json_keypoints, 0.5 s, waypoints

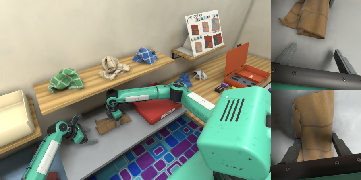R 661 17 856, 3 0 -100, -100 0 -3, 73. L 645 184 866, 0 -66 -75, -100 -1 1, 90. Base. Camera 65 281 1605, 64 -46 -61, -59 -81 -1
{"right": {"points": [657.7, 16.9, 976.3, 707.8, 16.4, 857.8, 615.0, 16.8, 854.9]}, "left": {"points": [644.6, 263.1, 956.3, 589.9, 182.7, 867.0, 699.7, 184.4, 865.8]}, "base": [0.0, 0.0, 0.000]}

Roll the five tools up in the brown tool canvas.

{"right": {"points": [662.1, 17.9, 976.2, 706.6, 17.2, 857.5, 624.8, 17.5, 855.0]}, "left": {"points": [644.6, 263.2, 956.2, 589.9, 182.8, 867.0, 699.8, 184.5, 865.8]}, "base": [-0.1, -0.1, 0.000]}
